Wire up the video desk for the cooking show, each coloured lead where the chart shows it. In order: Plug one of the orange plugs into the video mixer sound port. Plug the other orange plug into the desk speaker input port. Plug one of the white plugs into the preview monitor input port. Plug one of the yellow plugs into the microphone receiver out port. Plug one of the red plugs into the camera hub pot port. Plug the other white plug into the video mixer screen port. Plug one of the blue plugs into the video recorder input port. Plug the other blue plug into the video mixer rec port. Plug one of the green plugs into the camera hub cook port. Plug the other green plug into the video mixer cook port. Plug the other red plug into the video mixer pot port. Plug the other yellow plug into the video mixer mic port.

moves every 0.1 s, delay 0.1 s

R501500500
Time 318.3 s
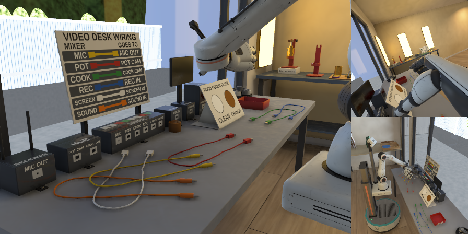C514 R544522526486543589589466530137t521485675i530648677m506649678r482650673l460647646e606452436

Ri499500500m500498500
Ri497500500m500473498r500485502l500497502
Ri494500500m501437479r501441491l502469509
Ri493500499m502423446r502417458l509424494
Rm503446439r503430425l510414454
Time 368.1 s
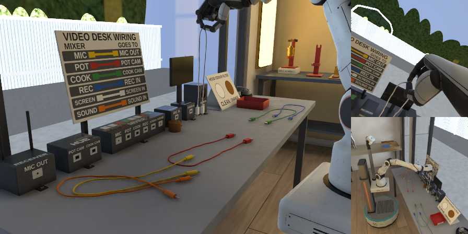C514 R530491585449584517430447547000t525556655i527574657m510564590r485561581l469559573e602468462

hold
hold
hold
hold
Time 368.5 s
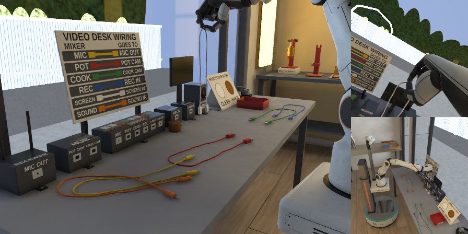C514 R530491585449584517430447547000t525556655i527574657m510564590r485561581l469559573e602468462

hold
hold
hold
hold
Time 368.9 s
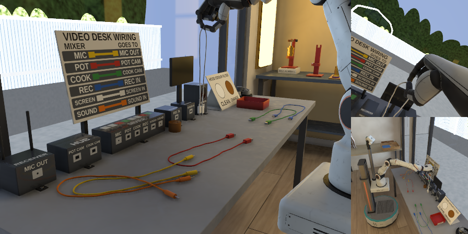C514 R530491585449584517430447547000t525556655i527574657m510564590r485561581l469559573e602468462

hold
hold
hold
hold
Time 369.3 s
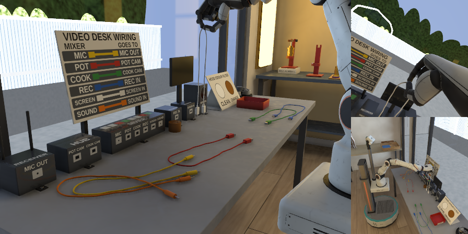C514 R530491585449584517430447547000t525556655i527574657m510564590r485561581l469559573e602468462

hold
hold
hold
hold
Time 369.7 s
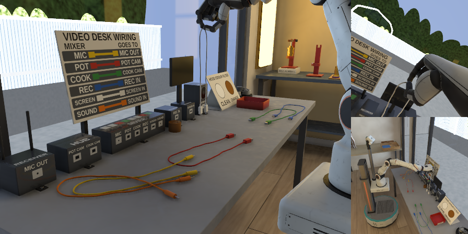C514 R530491585449584517430447547000t525556655i527574657m510564590r485561581l469559573e602468462

hold
hold
hold
hold
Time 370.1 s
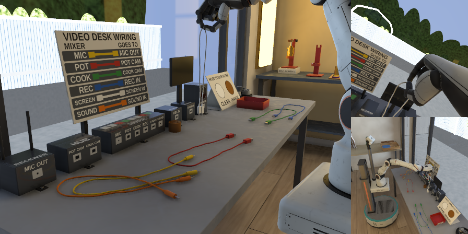C514 R530491585449584517430447547000t525556655i527574657m510564590r485561581l469559573e602468462

hold
hold
hold
hold
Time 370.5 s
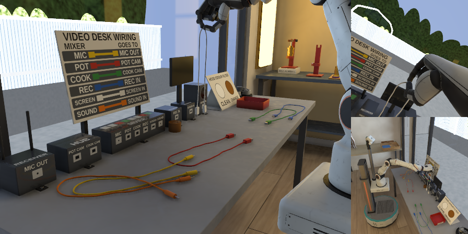C514 R530491585449584517430447547000t525556655i527574657m510564590r485561581l469559573e602468462

R502505498
R503512497
R506519495
R510523492
